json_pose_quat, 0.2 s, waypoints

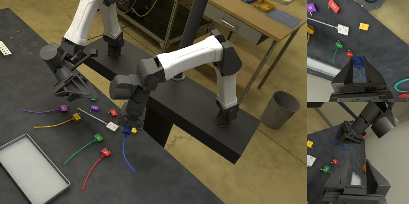R 438 -76 1004, 25 95 -18, 64 -2 77, 50. L 388 53 919, 22 1 -98, -49 87 -10, 31. Camera 922 369 1659, -65 -30 -70, -57 80 19
{"right": {"position": [0.438, -0.076, 1.004], "rotation": [0.133, -0.345, -0.685, -0.627], "gripper": 0.050}, "left": {"position": [0.388, 0.053, 0.919], "rotation": [0.107, -0.255, 0.961, -0.025], "gripper": 0.031}}

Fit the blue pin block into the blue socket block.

{"right": {"rotation": [0.133, -0.346, -0.685, -0.627]}, "left": {"position": [0.387, 0.053, 0.881], "rotation": [0.118, -0.251, 0.961, 0.002], "gripper": 0.026}}
